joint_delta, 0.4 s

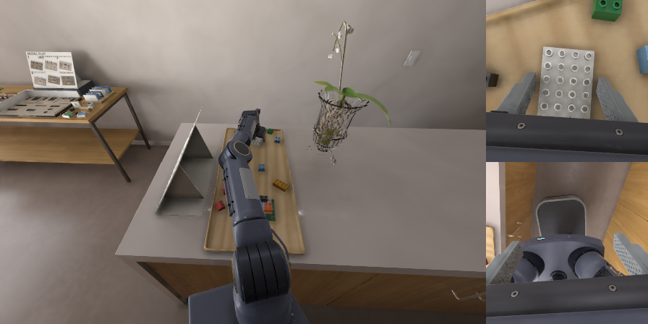R joints -41 18 1 59 -17 115 36, 369 -77 446, 0 0 -100, 0 -100 0, 110. L joints -93 -63 -120 25 -52 55 -18, 282 906 24, 32 39 -86, 77 -64 0, 73. Torso joints 580. Base. Head 76 44. Camera -8 83 678, 17 70 -70, 97 -24 0

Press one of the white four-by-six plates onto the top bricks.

L500499500499500501500460 B500500500
